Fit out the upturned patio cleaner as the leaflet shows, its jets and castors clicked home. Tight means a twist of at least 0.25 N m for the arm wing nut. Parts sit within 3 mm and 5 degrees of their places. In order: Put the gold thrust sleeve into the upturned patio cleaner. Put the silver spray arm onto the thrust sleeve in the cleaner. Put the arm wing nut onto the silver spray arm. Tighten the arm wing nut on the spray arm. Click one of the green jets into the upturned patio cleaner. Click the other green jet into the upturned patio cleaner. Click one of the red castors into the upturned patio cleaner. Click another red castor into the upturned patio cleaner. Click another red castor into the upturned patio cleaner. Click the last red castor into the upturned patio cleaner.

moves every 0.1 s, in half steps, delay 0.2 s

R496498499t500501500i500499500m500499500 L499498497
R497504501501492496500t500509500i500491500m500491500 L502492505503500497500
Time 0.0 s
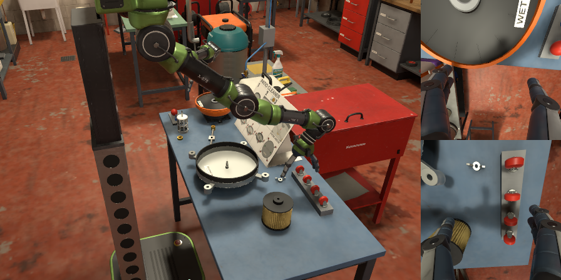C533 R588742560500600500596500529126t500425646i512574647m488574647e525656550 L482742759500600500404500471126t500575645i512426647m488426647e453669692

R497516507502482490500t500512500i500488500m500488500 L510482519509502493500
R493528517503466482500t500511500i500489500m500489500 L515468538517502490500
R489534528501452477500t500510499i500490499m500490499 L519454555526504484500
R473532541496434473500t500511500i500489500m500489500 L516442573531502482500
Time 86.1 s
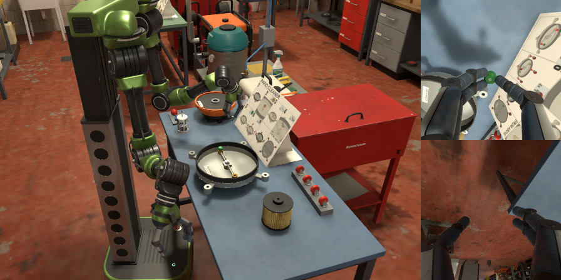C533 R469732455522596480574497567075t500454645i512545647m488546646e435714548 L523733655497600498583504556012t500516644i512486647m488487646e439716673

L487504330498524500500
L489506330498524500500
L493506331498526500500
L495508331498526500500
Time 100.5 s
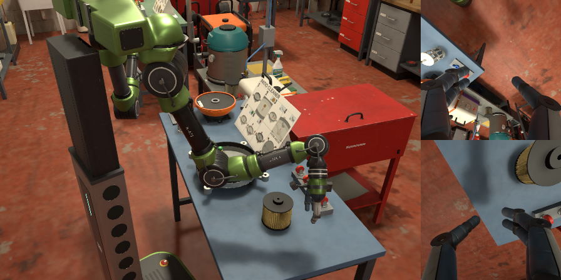C533 R584728484500600500503500600038t500472645i512527646m488527646e500697507 L391706707506599514413498549074t500546646i512455647m488455646e403701624

B497471531
B497480522
B498490512
hold
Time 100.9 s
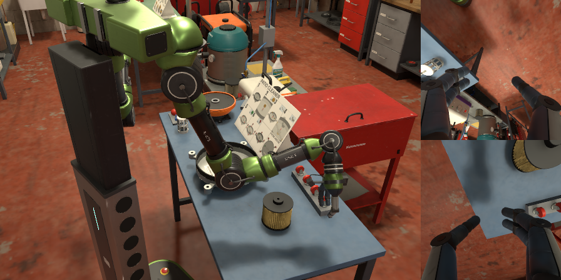C533 R597728490500600500492500600038t500472645i512527646m488527646e512697503 L381706690504599515408498539074t500546646i512455647m488455646e402701607

hold
hold
hold
hold
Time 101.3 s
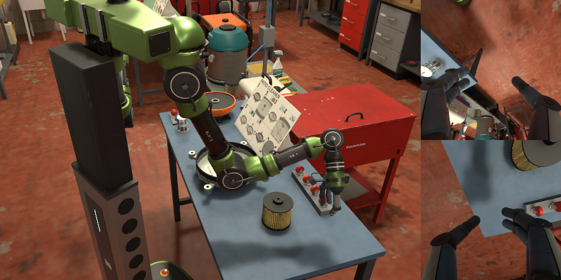C533 R598727492501600500491500600038t500472645i512527646m488527646e514698503 L379707689504599515407498538074t500546646i512455647m488455646e401701604

R501500499
R504498513500498500500
R507496534501496501500
R514504560503492500500
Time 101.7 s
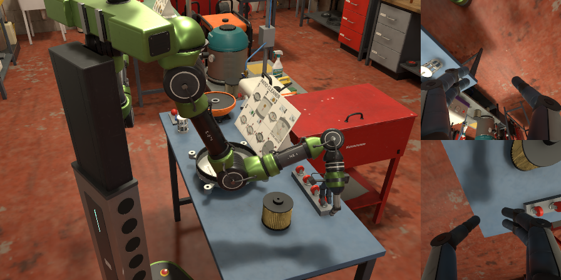C533 R598728492500600500491500600038t500472645i512527646m488527646e514698503 L379707689504599515407498538074t500546646i512455647m488455646e401701604

R519514580503490500500
R525528596503488500500
R527538605506488500500
R528544609506488500500
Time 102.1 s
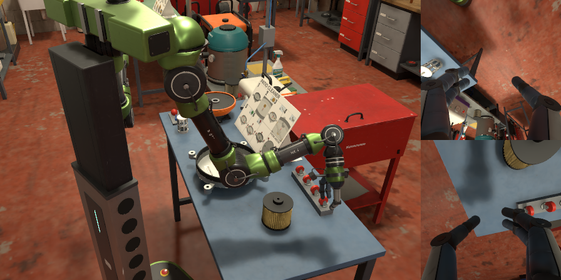C533 R600729501500600501487499599038t500472645i512527646m488527646e516697505 L379707689504599515407498538074t500546646i512455647m488455646e401701604

R526548609506488500500
R523546600506488500500
R520546590504490502500
R519540575503490500500
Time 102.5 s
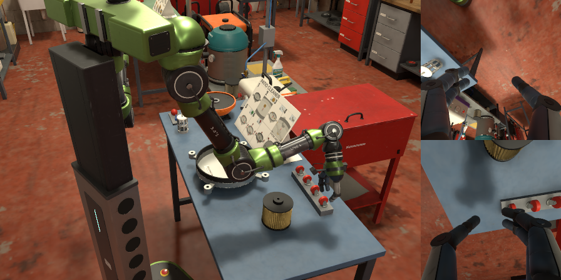C533 R605736519499600503480497598038t500472645i512527646m488527646e519694510 L379707689504599515407498538074t500546646i512455647m488455646e401701604

R514538560503492500500
R512532543
R506528530
R503518516
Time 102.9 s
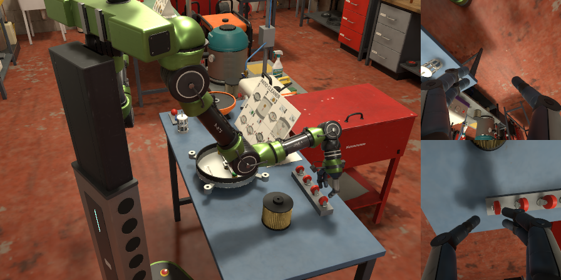C533 R608743531498600504475496597038t500472645i512527646m488527646e523692515 L379707689504599515407498538074t500546646i512455647m488455646e401701604

hold
hold
hold
hold
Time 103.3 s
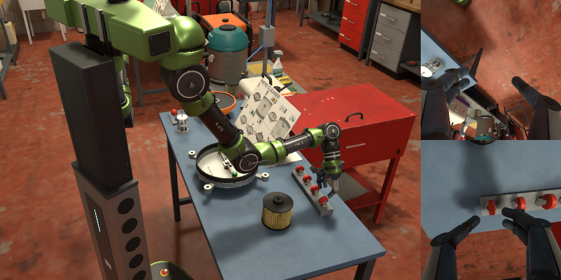C533 R609746534499600505475495597038t500472645i512527646m488527646e524691517 L379707689504599515407498538074t500546646i512455647m488455646e401701604

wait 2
R497516500
R494534503
R494552503
R494560503501502499500
R497556500
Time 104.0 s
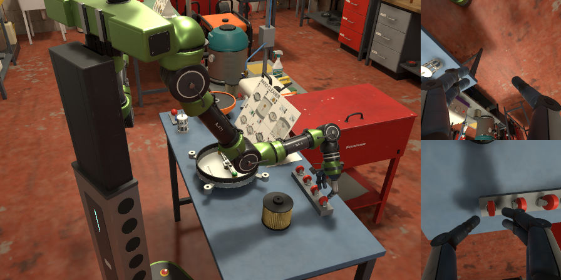C533 R609748534499600505474495597038t500472645i512527646m488527646e524691517 L379707689504599515407498538074t500546646i512455647m488455646e401701604

R497546500
R499528499
R499514499500500500500
hold
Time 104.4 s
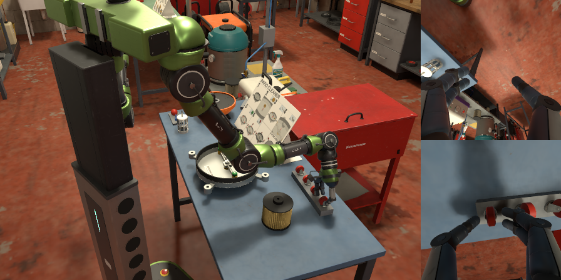C533 R608757535499600505475495597038t500472645i512527646m488527646e524691517 L379707689504599515407498538074t500546646i512455647m488455646e401701604

hold
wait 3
Rt500505500i500495500m500496500
R497498497
Rt500505500m500496500
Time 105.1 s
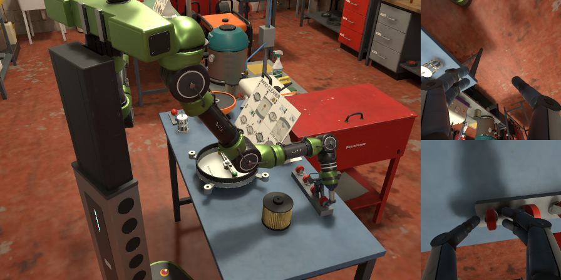C533 R608759535499600505475495597038t500472645i512527646m488527646e525691517 L379707689504599515407498538074t500546646i512455647m488455646e401701604

Rt500505500i500495500m500496500
Rt500505500i500495500m500496500
Rt500505500m500496500
Rt500505500i500495500m500496500
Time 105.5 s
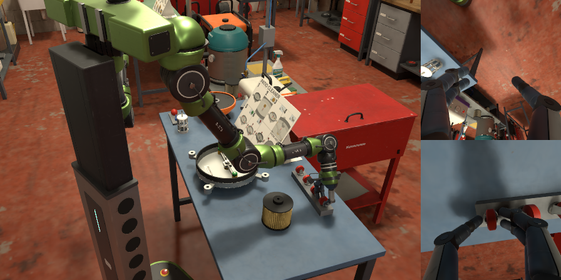C533 R608759534499600505475495597027t500478645i512522646m488523646e524691517 L379707689504599515407498538074t500546646i512455647m488455646e401701604

Rt500505500i500495500m500496500
Rt500505500i500495500m500496500
Rt500501500i500499500m500501500
Rt500507497i500496498m500496499
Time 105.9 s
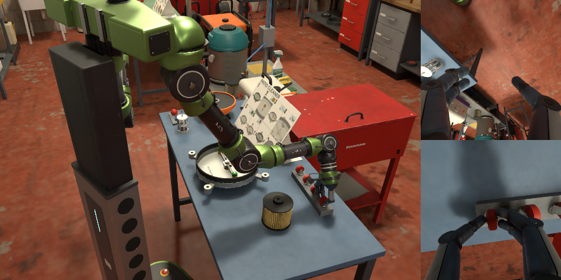C533 R608759534499600505475495597017t500483646i512516647m488519646e524691517 L379707689504599515407498538074t500546646i512455647m488455646e401701604

Rt500513494i500491496m500491497
Rt500517492i500487495m500487495
Ri500487495m500487495
R499488499i500486495m500487495
